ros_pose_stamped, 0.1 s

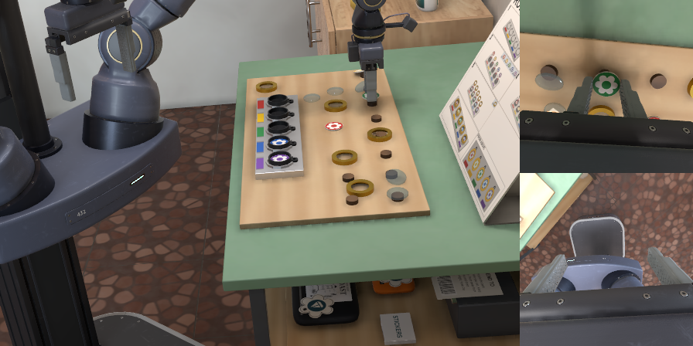R 336 -100 1133, 0 0 -100, 0 -100 0, 110. L 372 581 845, 0 0 -100, 62 -79 0, 37. Camera 1263 -812 1583, -58 65 -49, 78 62 -9
right_pose: {position: {x: 0.3357, y: -0.1004, z: 1.1335}, orientation: {x: 1.000, y: 0.000, z: -0.001, w: 0.001}}
right_gripper: {position: 0.1100}
left_pose: {position: {x: 0.3722, y: 0.5812, z: 0.8448}, orientation: {x: 0.945, y: 0.327, z: -0.001, w: 0.000}}
left_gripper: {position: 0.0365}

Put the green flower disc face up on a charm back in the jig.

right_pose: {position: {x: 0.3357, y: -0.1007, z: 1.1334}, orientation: {x: 1.000, y: -0.001, z: -0.001, w: 0.001}}
left_pose: {position: {x: 0.3606, y: 0.5547, z: 0.8647}, orientation: {x: 0.945, y: 0.326, z: -0.001, w: 0.000}}
left_gripper: {position: 0.0334}
